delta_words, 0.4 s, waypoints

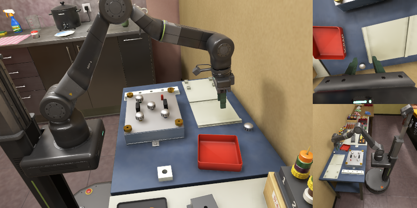R 210 486 726, 8 100 0, 5 0 100, 45. Base. Camera 608, -5 54 84, 100 10 0

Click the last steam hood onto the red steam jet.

R right 91 down 26 near 24 ccw 4 tipright 2
